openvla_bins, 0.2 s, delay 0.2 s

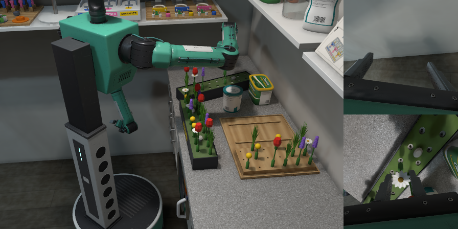R 323 -312 1961, 1 83 56, 94 19 -29, 36. L -376 76 2305, -53 -3 85, 76 43 49, 110. Base. Camera 1939, -2 -83 -56

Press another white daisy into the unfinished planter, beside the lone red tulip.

128 134 132 128 128 128 2 128 128 128 128 128 128 255 128 128 128
